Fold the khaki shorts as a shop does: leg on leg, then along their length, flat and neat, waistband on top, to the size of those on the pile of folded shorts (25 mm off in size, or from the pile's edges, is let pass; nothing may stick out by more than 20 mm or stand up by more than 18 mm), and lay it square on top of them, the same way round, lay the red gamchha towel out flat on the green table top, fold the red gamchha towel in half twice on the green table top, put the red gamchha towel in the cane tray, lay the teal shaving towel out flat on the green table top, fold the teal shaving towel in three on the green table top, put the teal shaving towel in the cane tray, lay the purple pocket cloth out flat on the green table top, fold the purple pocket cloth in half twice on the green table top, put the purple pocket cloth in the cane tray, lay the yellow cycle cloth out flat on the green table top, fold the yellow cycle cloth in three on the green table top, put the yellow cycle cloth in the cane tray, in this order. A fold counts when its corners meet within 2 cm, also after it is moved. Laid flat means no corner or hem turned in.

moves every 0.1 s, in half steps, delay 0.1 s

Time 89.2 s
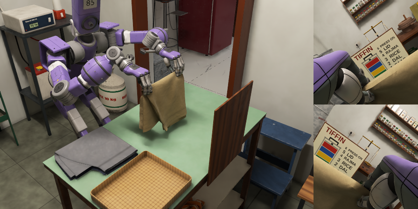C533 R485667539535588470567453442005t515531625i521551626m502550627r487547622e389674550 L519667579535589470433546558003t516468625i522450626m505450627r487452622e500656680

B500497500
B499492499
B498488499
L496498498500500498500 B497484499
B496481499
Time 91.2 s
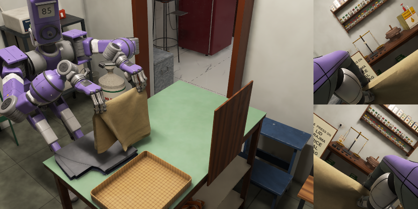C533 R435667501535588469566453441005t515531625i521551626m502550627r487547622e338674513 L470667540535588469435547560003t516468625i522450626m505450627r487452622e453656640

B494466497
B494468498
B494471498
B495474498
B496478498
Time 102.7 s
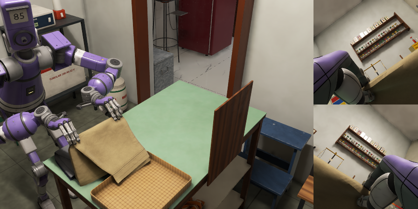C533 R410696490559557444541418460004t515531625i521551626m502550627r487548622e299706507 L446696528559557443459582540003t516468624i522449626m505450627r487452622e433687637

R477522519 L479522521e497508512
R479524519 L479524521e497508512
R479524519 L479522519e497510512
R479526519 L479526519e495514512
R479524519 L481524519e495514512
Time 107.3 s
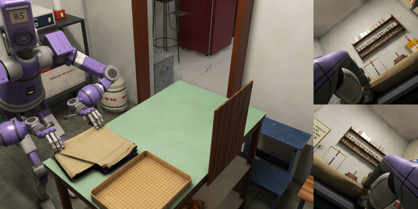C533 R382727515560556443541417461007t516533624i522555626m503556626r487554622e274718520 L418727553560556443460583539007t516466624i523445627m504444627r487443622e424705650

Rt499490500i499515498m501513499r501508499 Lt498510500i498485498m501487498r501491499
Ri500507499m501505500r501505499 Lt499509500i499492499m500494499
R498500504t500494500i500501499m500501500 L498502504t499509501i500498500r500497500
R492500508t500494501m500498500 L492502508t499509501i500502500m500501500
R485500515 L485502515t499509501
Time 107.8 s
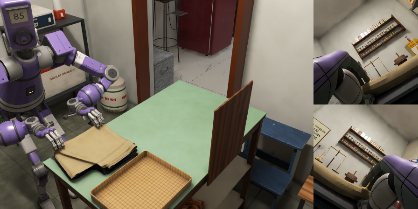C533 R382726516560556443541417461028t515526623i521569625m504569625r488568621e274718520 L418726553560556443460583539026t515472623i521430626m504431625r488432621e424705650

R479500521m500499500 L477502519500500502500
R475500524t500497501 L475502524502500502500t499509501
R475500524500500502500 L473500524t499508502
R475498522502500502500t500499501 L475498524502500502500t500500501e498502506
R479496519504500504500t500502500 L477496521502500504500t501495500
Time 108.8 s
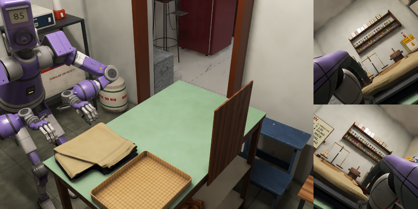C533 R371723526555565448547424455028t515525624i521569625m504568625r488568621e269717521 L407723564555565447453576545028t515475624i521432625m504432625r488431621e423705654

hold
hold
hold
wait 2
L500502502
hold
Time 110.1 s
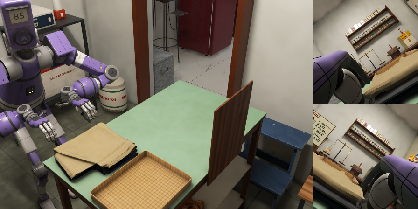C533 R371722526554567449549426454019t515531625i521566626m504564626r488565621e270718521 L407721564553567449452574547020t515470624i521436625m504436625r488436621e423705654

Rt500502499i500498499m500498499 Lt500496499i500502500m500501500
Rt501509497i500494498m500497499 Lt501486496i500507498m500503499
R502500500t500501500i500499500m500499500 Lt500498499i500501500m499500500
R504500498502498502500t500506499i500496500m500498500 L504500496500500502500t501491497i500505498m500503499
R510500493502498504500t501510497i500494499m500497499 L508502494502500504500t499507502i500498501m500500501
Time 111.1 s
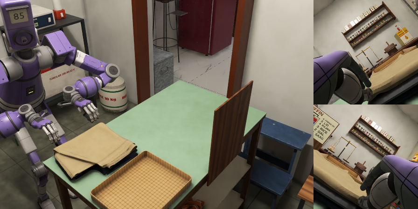C533 R376722523552572453554430453013t515533624i521561626m504561626r488562621e274717519 L411722560550572452449569551010t515464624i521440625m504439625r488438621e425702653

R519500487504498508500 L519502485504502506500e512480497
R519500487504498508500 L519502487506502504500
R521502489504496506500 L519502487506502506500
R521502489504496506500 L517502485506504506500
R521502487504496506500 L519500485506504506500
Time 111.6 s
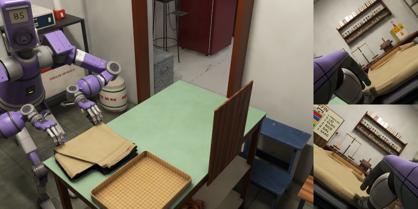C533 R381723520548576457559436451014t514533625i521561626m504561625r488562621e278715516 L416723557545577455447564556014t515467624i521438626m504438625r488438621e427698653

R521500489504496506500e521490485 L519500485506502504500
R521500489504498508500e521490485 L517502485506502504500
R521502487504498508500 L517502485506502506500
R521502487502496506500 L519502485504502506500
R521504487502496506500t501499500 L519504485506502506500t499500500
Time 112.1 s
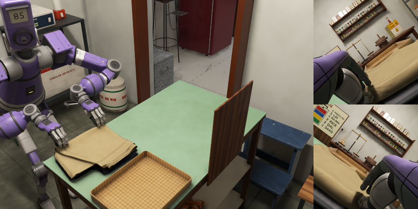C533 R387724517545581461564441451014t514533625i521562626m504561625r488562621e283713513 L420723553541581458446558560014t516467624i521438626m504438625r488438621e429695652

R521500489504498506500 L519502487506502504500
R521502489504498506500 L519502485506502504500t499501500
R521502487504496506500 L521504485506502506500e508484494
R521504487504496508500 L521504485506504506500e508482494
R521502487504496508500 L519504487504502504500e506488496
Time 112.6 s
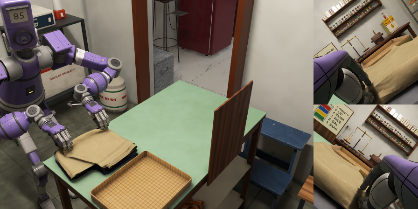C533 R392724514541585466569447451015t515531625i521562626m504561625r488562621e288711511 L425724549536585462445553565015t515468624i521438626m504438625r488438621e431691650

R521502487504498506500 L519504485504502504500i500501500
R521502487504498506500t500501499 L521504485506502506500
R521504487504496506500 L521504485506502506500t499500500i501501500
R523502487504496506500 L521504483506502506500
R523504487504496506500t500501500 L519504483506502504500
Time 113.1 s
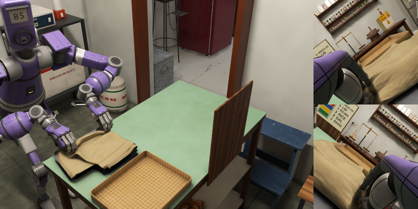C533 R397724511537588470573453451014t515532624i521562626m504561625r488562621e292710510 L429725546532589466444546568015t515468624i521439626m504438625r488438621e432689648

R521504487504498506500 L521504485506502504500
R521504487504498506500 L521504485504502504500
R523502487504496508500e521486491 L521504485504502506500t499499500i499500500
R523504487502496508500e521484491 L521506485506502506500
R521504487502496506500 L521506485506502504500
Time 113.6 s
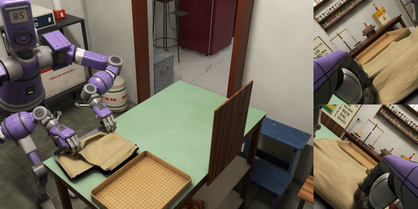C533 R402725508532591475577459451014t515533624i521562626m504561625r488562621e298707508 L434725542527591470443540572015t515469625i521439626m504438625r488438621e433687646

R521504489504498506500t500500501 L521506485506504504500t498498500
R523504487504498506500 L521506483506504504500
R525504486504496506500 L523506483506502504500e505488486
R523506485504496506500 L521508485504502504500e503488486
R523506485504498506500 L521508485504502506500
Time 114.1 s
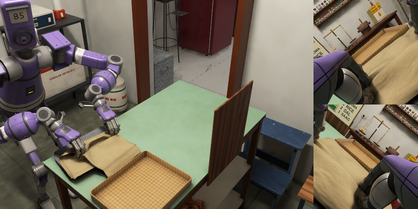C533 R408725505528594479581466452014t515532625i521562626m504561625r488562621e303704507 L438725538523594474444534575015t515468625i521438626m504438625r488438621e434684642

R523506485504498506500 L521508485506502506500
R523508487504496508500 L523510483506502504500
R523508487504496508500 L523510483506502504500t500498499i501501499
R523510487504496506500t501500499 L523510485506502504500
R525508484504498506500 L523510483506502506500
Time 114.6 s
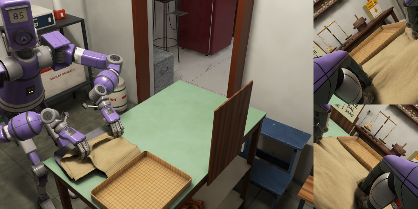C533 R413726502522596484584473453015t515531625i521562626m504561625r488562621e309701506 L443726534518596479444528578015t515468624i521439625m504438625r488438621e434681638

R523510485502498506500t501501499 L521512485506502506500
R523510485502498506500 L523512485506502504500
R523510487504496506500t501502500 L521512483506502504500i499500500m500501500
R525510484504496506500 L523512483506502504500t500496499r500504500
R525510484504496506500 L523512485506502504500t501492498i499503499m500502499r500505500
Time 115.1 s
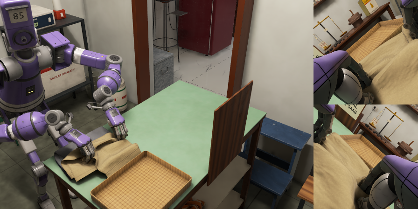C533 R418726499518598488587479455016t515531624i521562626m504561625r488562621e315699507 L448726531514598484444521580015t515469624i521439625m504438625r488439622e434680633

R525512484504498508500t500503500 L523512485506504504500t501489497i500505499m500503499
R523512485502498508500 L523514483506502506500
R523512485502498506500 L523514483506502506500t500489497
R523512485502496506500t501504499 L523514483506502504500e499490476
R525514484504496506500e526484504 L523514483506502504500t500491498
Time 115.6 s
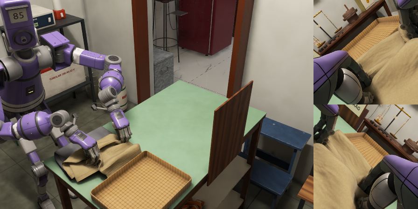C533 R423726496512599492589486457016t515531625i521561626m504561625r488562621e322695508 L452727527509599489445514582013t516467624i521439625m504439625r488443621e434677628

R525514484504498506500t501505499 L523514483506502504500t500492498i499504499
R525514482504498506500 L523516485506502504500t500493499i500503499
R525516484502496508500 L523516485506502504500t500494499m500501500r500501500
R525516484502496508500t500506499 L523518485508502506500t500495499i500502499
R525516484502498506500 L523518483508502506500t499495499i500501500
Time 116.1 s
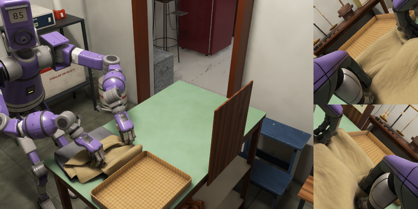C533 R429727493506600496591493459015t515531625i521561626m504561625r488562621e330690510 L457727523504600494446507584014t516469625i521440625m504440625r488444621e432675621

R523516485504498506500 L523520483506504504500t499496499
R523514485504496506500 L523520485506502504500i500499500
R525514484504496506500 L523520485506502504500t499496499m500499500
R521514487502498506500 L521520487506502502500i500499500
R515514489 L517520491504502502500t499493499m500499500
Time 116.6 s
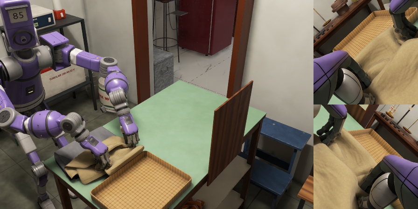C533 R434727490501600500592499461014t515532625i521561625m504561625r488562621e338686514 L461727520500600499448501585017t517472625i521440625m504440625r488444621e430675613

R510514493500500502500 L512520495t499489498i500503500m500501500
Ri500501500 Lt499485497i500504499m500502499
Lt499486497
Lt499489498i500501500m500501500
Lt498493498i500499500m500500501
R504504496 L506510498t498494498
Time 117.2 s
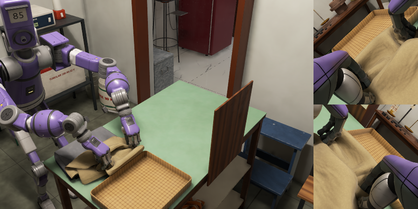C533 R434727490500600500592500461014t515532625i521561625m504561625r488562621e340685515 L462727519499600500448500585014t517470625i521442625m504441625r488444621e429675611

R504490496 L506496498t498494499i500499500r500501500
R504474496t500505498 L506480498t498495499
R502458498i500501500 L502462500
R496458502t500500499 L496462502498500498500t499498500
R490470505498502498500t500497501 L490470505498498496500t500502501i500499501m500498500r500498500
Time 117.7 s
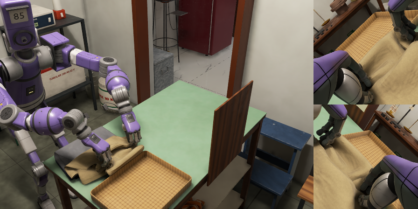C533 R435720489500600500592500461010t515537623i521562625m504561625r488562621e340682514 L462721519500600500448500585010t515465624i521440625m504441625r488445621e430672612

R483484509498502496500t500496501 L485484509498498496500i500498501r500493500
R477488513498502496500 L475486512496498498500t500502500e512490529
R467488518500502496500t500498501 L465488518496498498500e514490533
R457488523500504496500e450514473 L457488521496496498500
R450492529500504496500e444514471 L447490525
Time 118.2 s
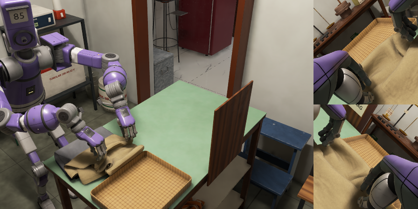C533 R428716493504600498591496459014t515532624i521562625m504561625r488562621e331686508 L455717523503600496446504584014t515468624i521439626m504439625r488438621e433670620

R444492533498502496500 L440492528498498498500
R434498538498502496500 L432496534498498498500
R428494538 L426496536496498498500
R434498536500502498500 L432498532496498498500
R448500529 L443498525
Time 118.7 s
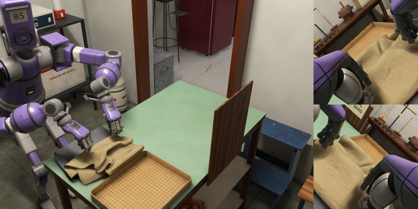C533 R412715502508600496590491457014t515532625i521562625m504561625r488562621e315690503 L438715531505600493444508582014t515468624i521439626m504439625r488438621e435671629

R469502518 L467500514
hold
R498500500
R500500500500500500500
L500500500500500500500
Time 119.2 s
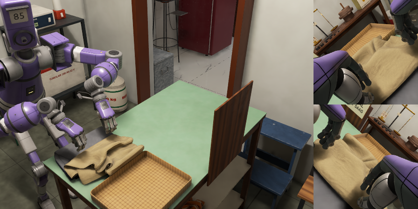C533 R408715505508600496590491457014t515532625i521562625m504561625r488562621e311691502 L434715533505600493444508582014t515468624i521439626m504439625r488438621e435671630

R500500500
R496488492500496500500 L504488504500504500500e502488508
R487472485500492498500 L509472510498508498500e505480522
R476454471500484494500 L515454519496516496500
R468446462498478492500 L520446527494522496500
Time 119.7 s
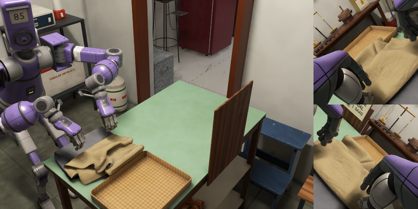C533 R405710502510599496592490462014t515532625i521562625m504561625r488562621e308689500 L436710535506599491449510585014t515468624i521439626m504439625r488438621e436668634

R461456454498474492500 L528456532492526498500
R459476448498470492500e435480486 L534478536492530498500
R460498442500468492500 L540498536492532498500
R462506436500468492500 L546504535492532498500
R466510432502468492500 L554510535492532498500
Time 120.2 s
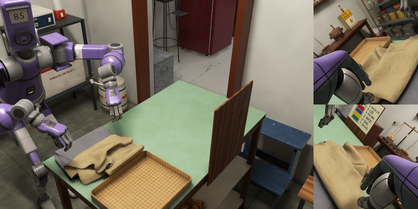C533 R395704488518598498598482488014t515532625i521562625m504561625r488562621e293685497 L445705543504598483473517595014t515468624i521439626m504439625r488438621e436667649

R470510430499468490500 L558510535492532496500
R470512428499468490500 L560514532492532496500
R472514430499468490500 L558514529490532499500
R474520433499468490500 L556522527490532499500
R478528437501468490500 L552528525488532501500
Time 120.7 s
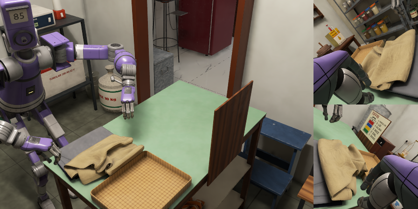C533 R388707470526596505595473515014t515532625i521562625m504561625r488562621e292686498 L459708551499597474501526597014t515468624i521439626m504439625r488438621e435672655

R480536439501470488500 L549536523488530501500
R482544439503470488500 L549544521486530501500
R487546447501474490500 L541544516486526501500
R492538458502480492500 L533538510490520501500
R495524478500488496500 L520524507494512500500
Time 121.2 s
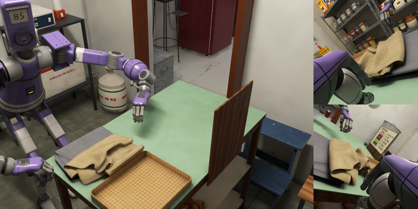C533 R384717457534593515586463536014t515532625i521562625m504561625r488562621e309683498 L470718555491593465522537590014t515468624i521439626m504439625r488438621e434681647

R496510492 L508510504498506498500
hold
hold
R500502498
R500502498500500500500
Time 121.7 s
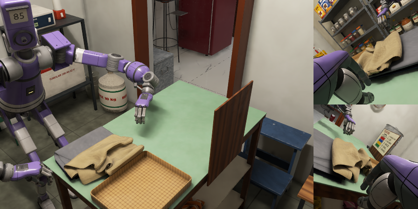C533 R384718456534593515585463538014t515532625i521562625m504561625r488562621e312681499 L471719555490593464525537589014t515468624i521439626m504439625r488438621e434682645

R502498500500502500500t500497500i500503500m500503500r500503500 L500498498t500503500i500497500m500497500r500497500
R508490508500506500500t500491500i500508500m500509500r500509500 L498492492502496500500t500509500i500492500m500491500r500492500e502488504
R519480515500510502500t500486500i500514500m500514500r500514500 L493482484502490500500t500514500i500487500m500486500r500486500
R533470524500514504500t500483500i500517500m500515500r500513501 L490470475504484500500t500517500i500483500m500483500r500487500
R542462530498518504500t500482500i500517500m500516500r500514501 L490464469504480500500t500518500i500482500m500484500r500484500
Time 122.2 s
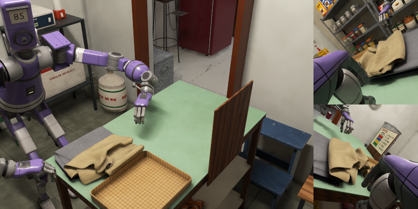C533 R387715458533593513588464533040t515520625i521575625m504574625r488575622e307684498 L470716552493593465519536591040t515480624i521426626m504425626r488426622e435679646

R546460533498522504500m500512500r500512500 L490464465504480500500m500488500r500488500
R546464531500522504500e484498497 L492466464504478500500t500507500r500491500
R550466529500522504500 L492468462506478500500
R550470527498522504500 L494472462506478500500
R552474529498522504500 L494478460504480500500
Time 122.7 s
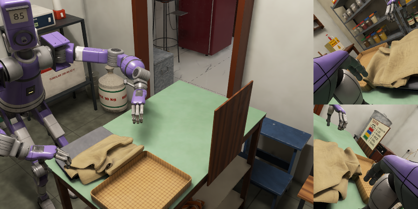C533 R400706466531595506594469515064t515507625i521586625m504586625r488587622e305684498 L468707543499595469501531595064t515493624i521414626m504414626r488413622e436673645

R554480529498520504500 L494480460504480500500
R552486527500520504500 L496486462506478500500
R554490527500522504500 L497490458506478500500e500472472
R556494525500522504500 L499496458504478502500e500476466
R562500524500520504500 L499498456502478502500
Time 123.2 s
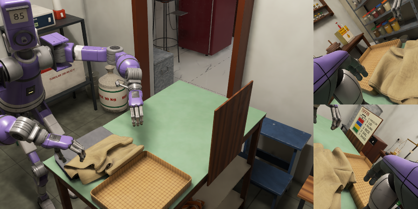C533 R413702473527596500596473497064t515507625i521586625m504586625r488587622e312682499 L468704533504596473483527595064t515493624i521414626m504414626r488413622e436667637

R570502526500522504500 L501502450504478500500
R574504524500522502500 L505504446504480500500
R578506523500520502500 L507506442502480502500
R579508521500520502500 L509506441502478502500
R575510520498522504500 L509506447504478500500
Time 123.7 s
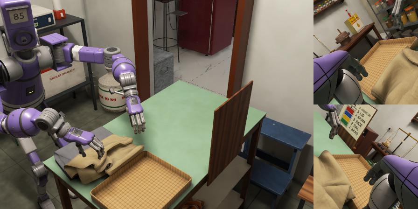C533 R433704478524597496595476479064t515507625i521586625m504586625r488587622e329679505 L469705519508597477465524591064t515493624i521414626m504414626r488413622e434664622

R567512518498522504500 L507508451504478500500
R559512515500522502500 L505512458502478500500
R545516509500520502500 L506514468502480500500
R528520506500518502500 L503516480502482500500
R514528503500514502500 L501524490502486500500e491500481
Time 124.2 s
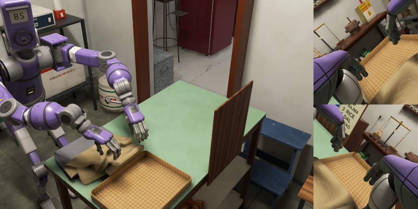C533 R446707482520598492590479462064t515507625i521586625m504586625r488587622e344675515 L470708509511598482449521583064t515493624i521414626m504414626r488413622e429664609

R506546502 L500544496e495512488
R502562500 L500562498e496526492
R500570498 L500572500e496534494
R500562500 L502562500500500500500
R500550502 L500550500
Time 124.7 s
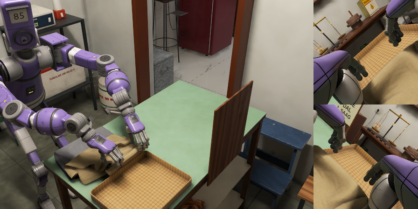C533 R447722482519598492589479459064t515507625i521586625m504586625r488587622e345681517 L471722509511598483446521582064t515493624i521414626m504414626r488413622e428670607

R500534500 L500534500
R500518500 L500516500
L500508502
hold
R500506498
hold
Rt500504500i500494500m500495500r500495500 Lt500494500i500504500m500505500r500505500
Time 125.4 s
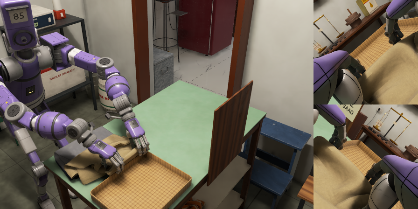C533 R447726482519598492589479459063t515508625i521586625m504586625r488587622e345683519 L470726509511598483446520582064t515492624i521414626m504414626r488413622e427672606

hold
Rt500504500m500495500r500495500 Lm500505500r500505500
Rt501504500i500495500m500495500r500495500 Lt500495500i500504500m500505500r500505500
Rt501504500i500495500m500495500r500495500 Li500504500m500505500r500505500
Ri500495500m500495500r500495500 Lt501495500i500504500m500505500r500505500
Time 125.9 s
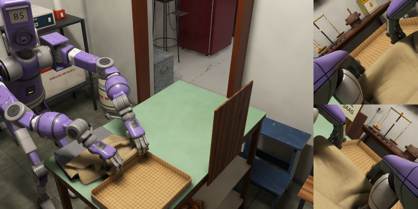C533 R447726482519598492589479459050t515513625i521578625m504579626r488579622e345683519 L470726509511598483446520582054t514489624i521420626m504421626r488421622e427672606

Rt500504500i500495500m500495500r500495500 Li500505500m500506500r500505500
Rt500504500i500495500m500495500r500495500 Lt501495500i500505500m500505500r500505500
Rt500505500i500495500m500495500r500495500 Li500506500m500506500r500505500
Rt500505500i500495500m500495500r500495500 Lt500495500i500506500m500506500r500505500
Rt500505500i500495500m500495500r500495500 Lt500494500i500506500m500506500r500505500
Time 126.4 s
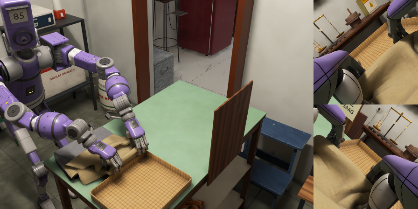C533 R447726482519598492589479459039t515517625i521571625m504571626r488571622e345683518 L470726509511598483446520582043t515487624i521427626m504430626r488428622e427672606

Rt500506500i500495500m500495500r500495500 Li500507500m500506500r500505500
Rt500506500i500495500m500495500r500495500 Lt501494500i500507500m500506500r500505500
Rt500506500i500495500m500494500r500495500 Lt501494500i500507500m500506500r500505500
Rt500507500i500495500m500494500r500495500 Lt501494500i500507500m500506500r500505500
Rt500507500i500495500m500494500r500495500 Lt500495500i500507499m500506499r500505500
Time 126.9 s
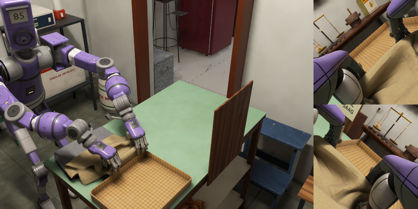C533 R447726482519598492589479459026t514522625i521564626m504563626r488564622e345683518 L471727509511598483446520582027t515479624i521437626m504439626r488436622e427672606

Rt501508500i500494500m500494500r500495500 Lt500494500i500507499m500506499r500505500
Rt501508499i500494499m500494499r500495500 Lt500494500i500507500m500506500r500505500
Rt501509499i500493499m500494499r500495500 Lt500494500i500505500r500505500
Rt500509499i500493499m500494499r500495500 Lt500493500i500506500m500505500r500505500
Rt500504499i500494500m500494500r500495500 Lt500493500i500508499m500506500r500505500
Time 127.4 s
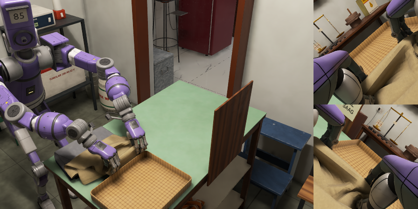C533 R447726482519598492589479459015t515527625i521558626m504556626r488557622e345683518 L470727509511598483446521582013t515473625i521444626m504446626r488443622e427672606

Ri500494500m500494500r500494500 Lt500493500m500506500r500505500
Ri500492499m500493499r500494500 Lt500492499i499508498m500506499r500505500
Ri500491498m500492499r500494499 Lt500489498i499507498m500504498r500507500
Rt500506499m500495499r500495499 Lt502475492i498515494m501508496
Rt501519496i498490497m500495497 Lt504463485i497522490m501511494
